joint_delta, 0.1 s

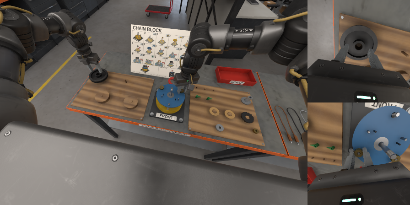R joints 100 8 -108 94 -73 8 154, 515 -69 101, 1 0 -100, -38 93 0, 24. L joints 100 41 -128 59 -67 22 -72, 599 507 74, -1 0 -100, -3 -100 0, 58. Torso joints 797. Base. Camera 117 13 589, 51 10 -86, 19 -98 0

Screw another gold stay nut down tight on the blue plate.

R500500500500500500501512 B500500500
